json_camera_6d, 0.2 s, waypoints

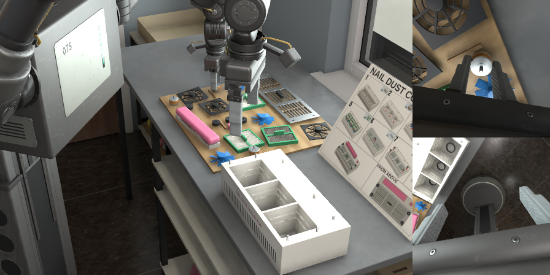R 72 -46 1092, 1 84 54, -31 52 -80, 110. L 33 -186 2045, 1 84 54, 31 -52 80, 30. Base. Camera 988, -1 -84 -54
{"right": {"position": [0.072, -0.046, 1.092], "rotation": [0.950, 0.158, -0.269, -0.312, 0.518, -0.797], "gripper": 0.110}, "left": {"position": [0.033, -0.186, 2.045], "rotation": [-0.952, -0.160, 0.262, 0.306, -0.520, 0.797], "gripper": 0.030}, "base": [0.000, 0.000, 0.000]}

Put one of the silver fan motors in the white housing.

{"right": {"position": [0.071, -0.046, 1.091], "rotation": [0.950, 0.158, -0.270, -0.312, 0.518, -0.796], "gripper": 0.110}, "left": {"position": [0.041, -0.220, 1.983], "rotation": [-0.950, -0.158, 0.269, 0.312, -0.518, 0.797], "gripper": 0.001}, "base": [0.000, 0.000, -0.001]}
